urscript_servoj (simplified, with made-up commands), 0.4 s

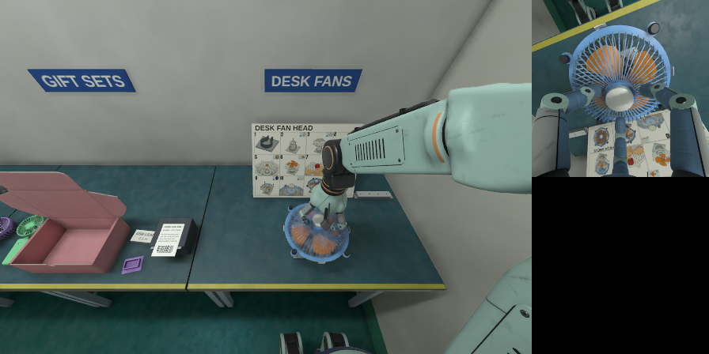R joints -7 5 123 -2 44 -34, 357 46 187, 0 0 -100, 74 67 0, 63, tips 0 -39 147, 34 20 147, -34 20 146. Torso joints 261. Base. Camera 53 210 708, 67 0 -74, 0 -100 0
servoj([-0.1255, 0.0812, 2.1441, -0.0276, 0.7682, -0.5921])
rq_move(143)
set_thumb([0.000, -0.039, 0.147])
set_index([0.034, 0.020, 0.147])
set_middle([-0.034, 0.020, 0.146])
set_torso([0.261])
set_base([0.000, 0.000, 0.0000])

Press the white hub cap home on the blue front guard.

servoj([-0.1243, 0.1029, 2.1606, -0.0281, 0.7293, -0.5924])
set_thumb([0.000, -0.040, 0.147])
